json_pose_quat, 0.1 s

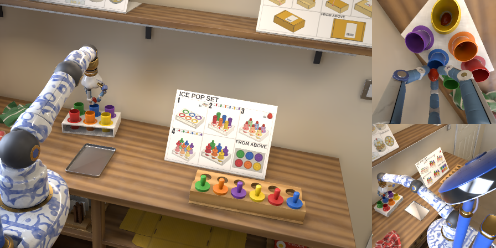R 750 90 127, 22 3 -98, -53 84 -9, 21, tips 0 -19 147, 15 8 146, -17 11 147. Base. Camera -800 -649 957, 86 17 -48, 23 -97 8
{"arm": {"position": [0.750, 0.090, 0.127], "rotation": [0.110, -0.279, 0.954, -0.014], "gripper": 0.021, "thumb": [0.000, -0.019, 0.147], "index": [0.015, 0.008, 0.146], "middle": [-0.017, 0.011, 0.147]}, "base": [0.000, 0.000, 0.000]}

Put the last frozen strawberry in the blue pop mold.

{"arm": {"position": [0.749, 0.089, 0.118], "gripper": 0.024, "thumb": [0.000, -0.020, 0.147], "index": [0.017, 0.009, 0.146], "middle": [-0.019, 0.012, 0.147]}}
